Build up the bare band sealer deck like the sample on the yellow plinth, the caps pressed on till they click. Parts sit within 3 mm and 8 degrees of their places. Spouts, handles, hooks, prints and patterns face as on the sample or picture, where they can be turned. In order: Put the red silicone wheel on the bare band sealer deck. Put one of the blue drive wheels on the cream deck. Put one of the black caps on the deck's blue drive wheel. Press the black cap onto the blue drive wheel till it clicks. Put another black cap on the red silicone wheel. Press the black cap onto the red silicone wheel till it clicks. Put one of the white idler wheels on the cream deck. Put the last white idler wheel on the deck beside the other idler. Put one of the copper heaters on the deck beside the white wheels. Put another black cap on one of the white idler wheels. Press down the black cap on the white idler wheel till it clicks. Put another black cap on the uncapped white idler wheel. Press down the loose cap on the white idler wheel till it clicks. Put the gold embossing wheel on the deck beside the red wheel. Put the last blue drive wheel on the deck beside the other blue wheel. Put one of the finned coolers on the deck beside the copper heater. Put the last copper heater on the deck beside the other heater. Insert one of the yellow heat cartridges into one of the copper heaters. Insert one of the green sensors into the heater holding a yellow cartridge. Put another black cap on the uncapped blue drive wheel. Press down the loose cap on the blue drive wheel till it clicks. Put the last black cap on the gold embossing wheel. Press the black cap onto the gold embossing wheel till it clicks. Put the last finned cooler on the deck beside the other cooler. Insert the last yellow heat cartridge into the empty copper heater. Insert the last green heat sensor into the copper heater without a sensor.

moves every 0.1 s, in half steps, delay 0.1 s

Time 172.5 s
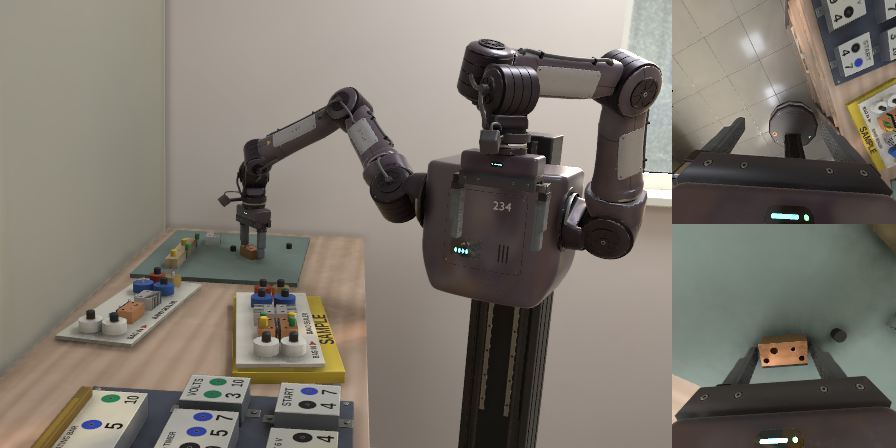C513 R451636746500600500440500580075e513532710 L563564515500600500414500551110e622505564

R502498500500500500460
R502498500500500500460
R502498502500500500460
R502498502500500500460
R502498502500500500490
R502498502500500500490
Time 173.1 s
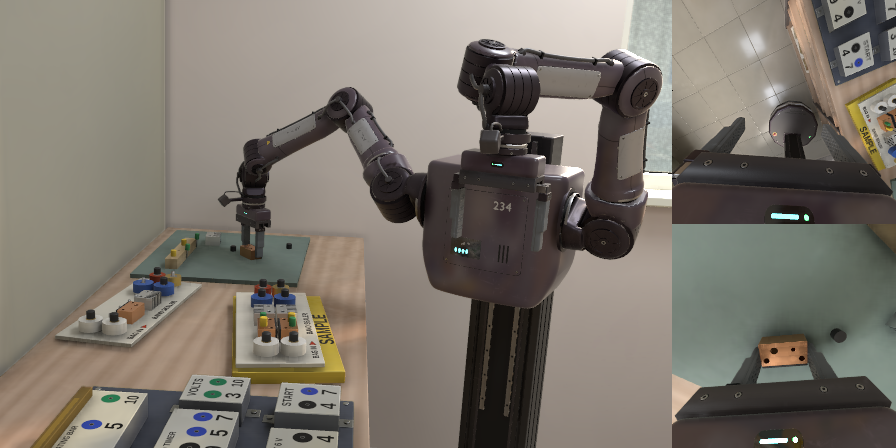C513 R450636746500600500440500580060e512532710 L563564515500600500414500551110e622505564

R502498500500500500490
hold
hold
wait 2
R504486502
R504470502
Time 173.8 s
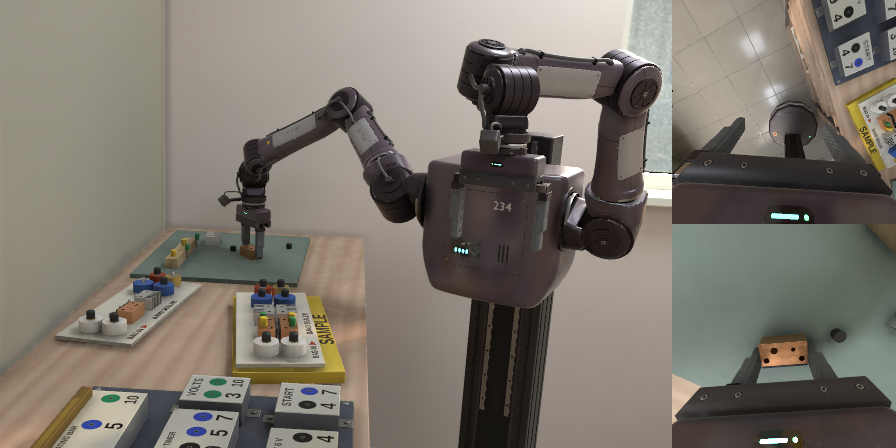C513 R450636745500600500440500580060e512532710 L563564515500600500414500551110e622505564

R502448502
R502430496
R491424483500502502500
R476432465500504502500
R458452440500508500500e476482471
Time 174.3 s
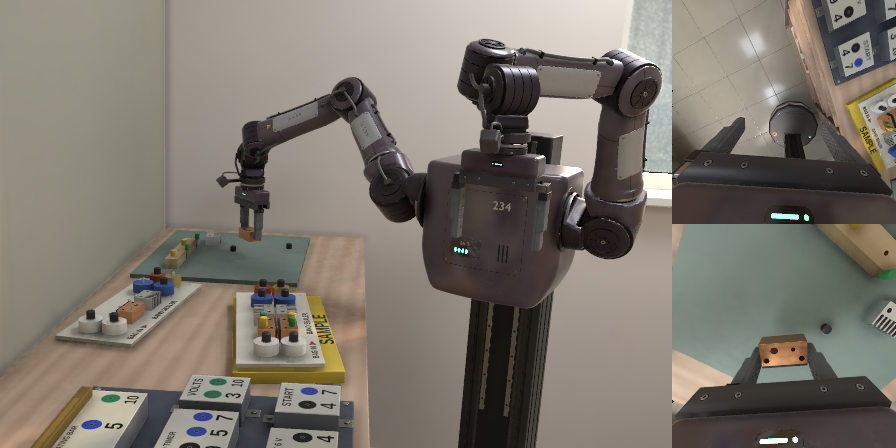C513 R449621743500600500441500581060e514526706 L564564515500600500414500551110e622505564

R443470421500514500500e466492474
R441486411498518500500e463502480
R443490411498520500500
R444492409500520500500
R446492407500518502500
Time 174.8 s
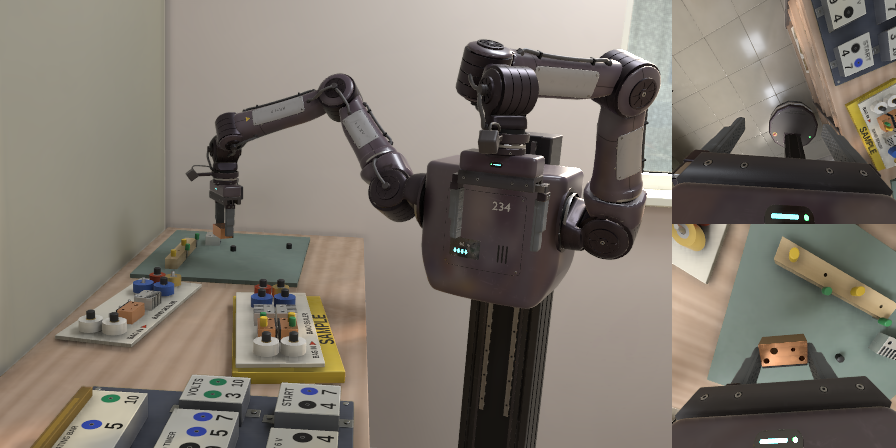C513 R433616721500600500454500589060e507524700 L563564515500600500414500551110e622505564

R448494405500518502500
R450494405498520500500
R452496405498520500500
R454494403500518502500
R458494402500518502500
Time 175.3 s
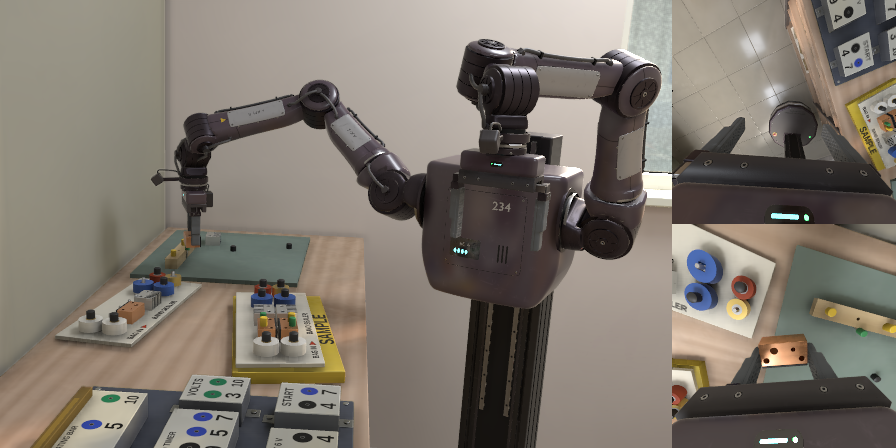C513 R418616694500600500471500596060e495528694 L563564515500600500414500551110e622505564

R460492400498520500500e449516451
R462494400498520500500e450516443
R464494398500518502500e454516439
R466492398500518502500e456516433
R468490398498518502500e457514424
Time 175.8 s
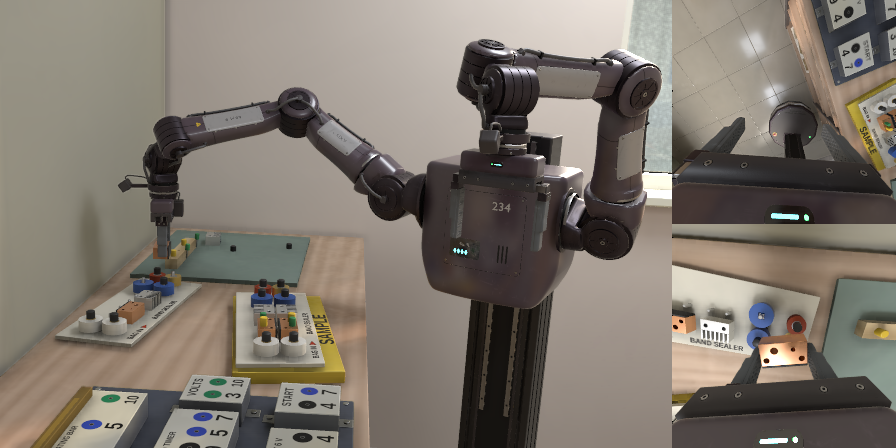C513 R406616666500600501489499599060e482532681 L563564515500600500414500551110e623505564

R472492396498518500500e465514418
R474492395498520500500e471514410
R474492393500520502500e476518405
R476496393500518502500e480524403
R480502395498516502500
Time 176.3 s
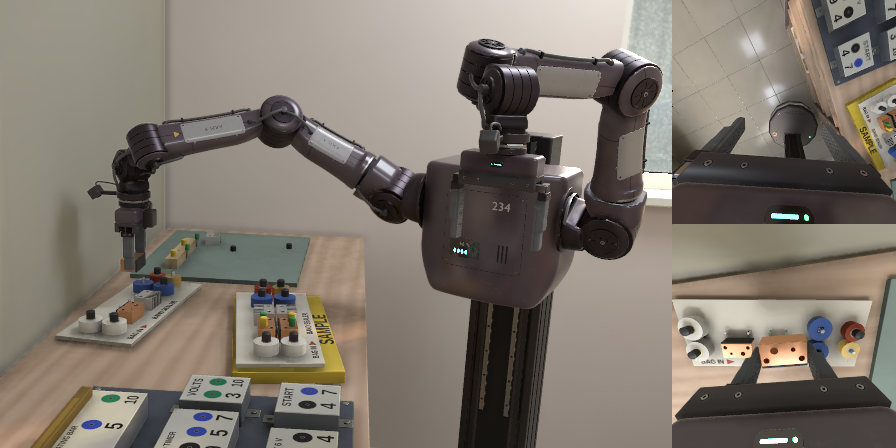C513 R397616637500600501508499600060e474536658 L563564515500600500414500551110e623505564

R484512403498512502500
R490526428500506500500
R495538456500502500500
R501536482
R504524500
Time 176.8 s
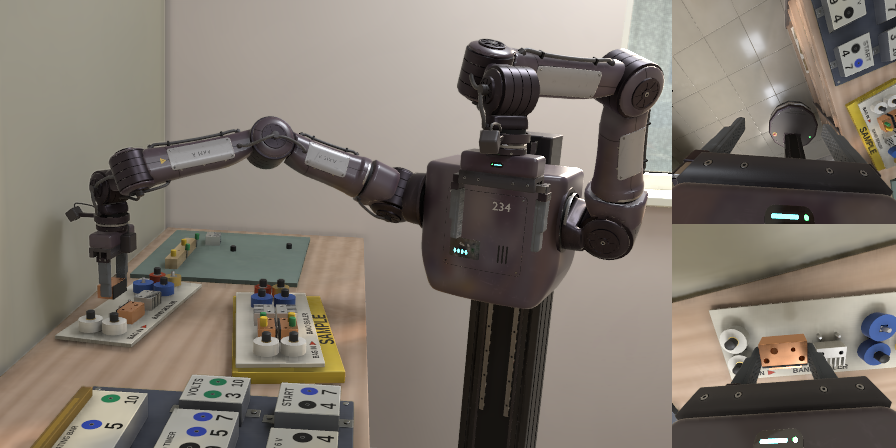C513 R393625617501600501516499599060e470545640 L563564515500600500414500551110e623505564

R504506506
hold
hold
R504492500
R504496500
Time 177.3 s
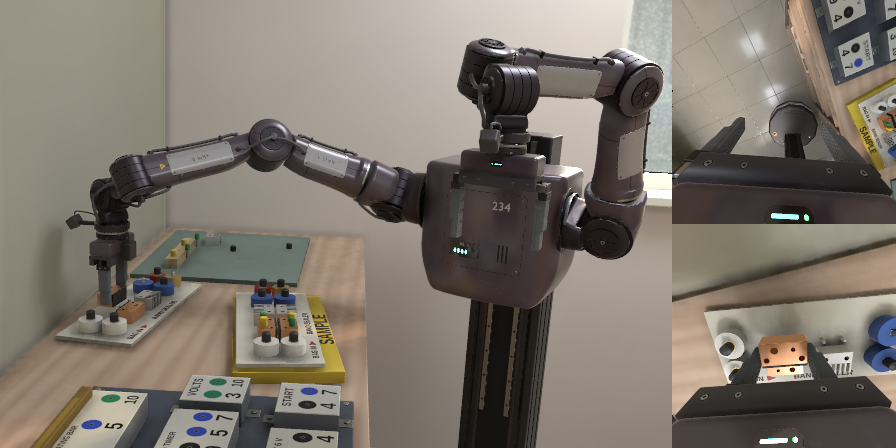C513 R393628617500600500516500599060e470547640 L563564515500600500414500551110e623505564

R506504502
R506512500
R506510500
R504504502
R506502502
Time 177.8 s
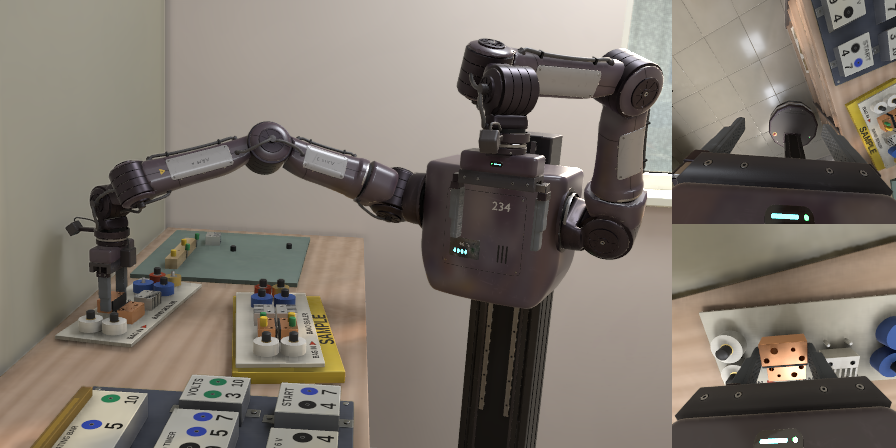C513 R393632616500600500516500599060e469548641 L563564515500600500414500551110e623505564

R506502502
hold
hold
hold
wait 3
R506490502
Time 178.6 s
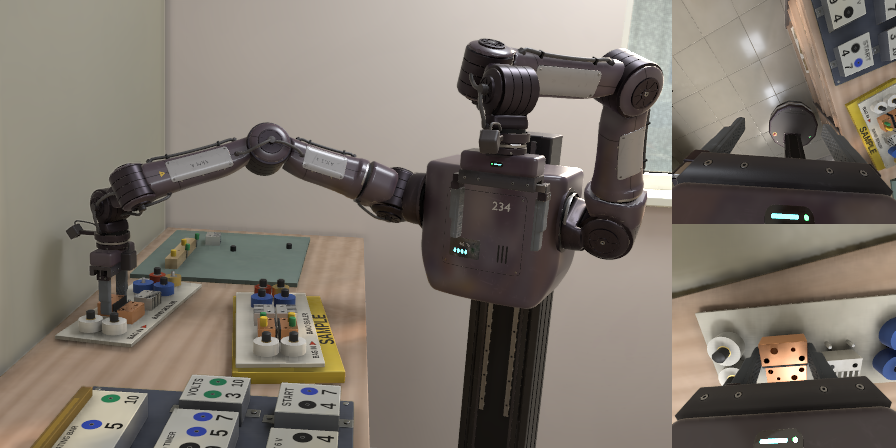C513 R394633617500600500516500599060e469549641 L563564515500600500414500551110e623505564

hold
hold
hold
R506498502
R506504502
R506508502
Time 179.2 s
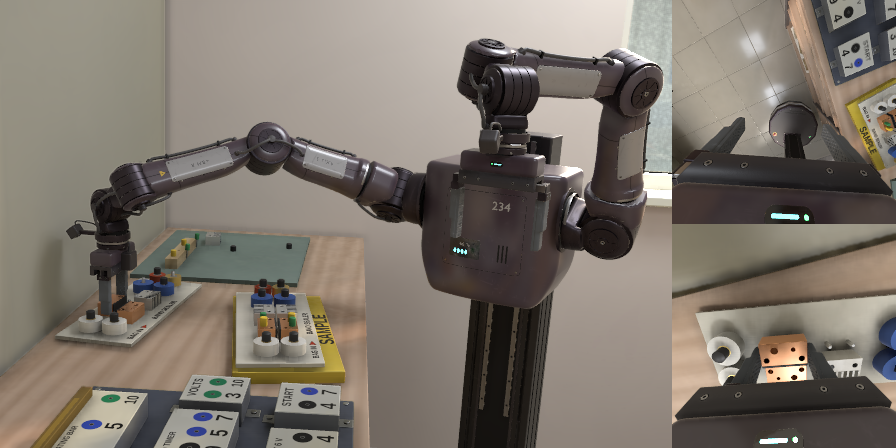C513 R394633617500600500516500599060e469549641 L563564515500600500414500551110e623505564

R506512502500500500510
R506506502500500500509
hold
hold
hold
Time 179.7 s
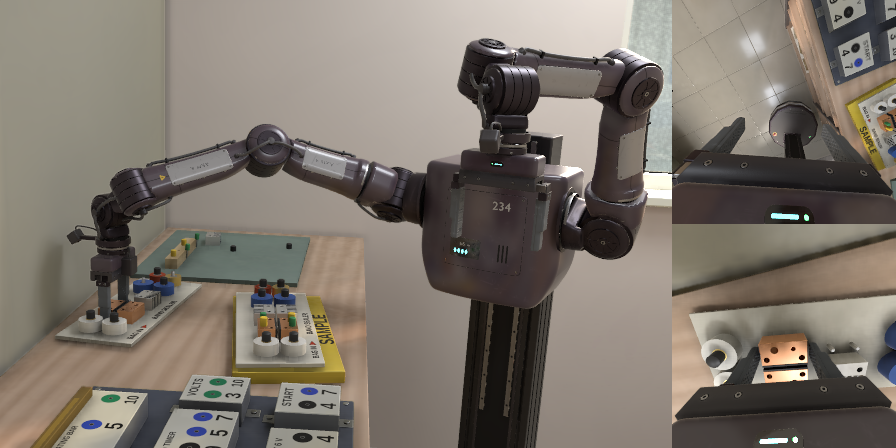C513 R394636617500600500516500599069e468550642 L563564515500600500414500551110e623505564

R504500502
hold
hold
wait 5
R502498502
hold
